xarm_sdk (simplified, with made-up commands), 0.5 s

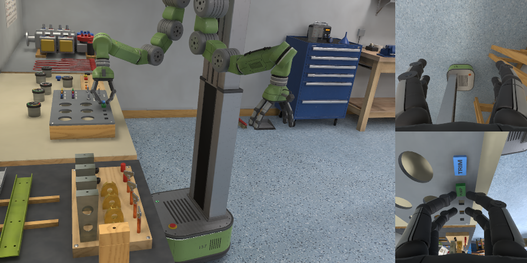R 499 79 100, 5 34 -94, -99 14 0, 16, tips 19 -15 146, 18 17 147, -18 15 146, -18 -16 147. L 4 633 168, 0 0 -100, 100 -3 0, 126, tips 18 74 147, 18 -74 147, -18 -74 147, -18 74 147. Base. Camera 844 1714 647, -42 -83 -37, -91 41 9
right.set_servo_cartesian([499.3, 79.3, 99.9, -180.0, 19.9, -97.8])
right.set_gripper_position(108)
right.move_thumb(18.7, -15.3, 146.3)
right.move_index(18.4, 16.7, 146.6)
right.move_middle(-18.4, 14.9, 146.5)
right.move_ring(-18.4, -15.8, 146.7)
left.set_servo_cartesian([3.9, 633.0, 168.3, 179.9, -0.1, 88.5])
left.set_gripper_position(850)
left.move_thumb(18.4, 74.0, 146.6)
left.move_index(18.4, -74.1, 146.5)
left.move_middle(-18.4, -74.1, 146.5)
left.move_ring(-18.4, 74.1, 146.5)
base.move(0.0, 0.0, 0.0)

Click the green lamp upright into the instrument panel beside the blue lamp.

right.set_servo_cartesian([499.9, 79.1, 92.7, -180.0, 19.9, -97.8])
right.set_gripper_position(0)
right.move_thumb(18.2, -6.3, 143.6)
right.move_index(18.4, 2.1, 141.7)
right.move_middle(-18.4, 1.7, 141.5)
right.move_ring(-18.4, -1.2, 141.7)
left.set_servo_cartesian([4.0, 632.9, 168.4, 179.9, -0.1, 88.5])
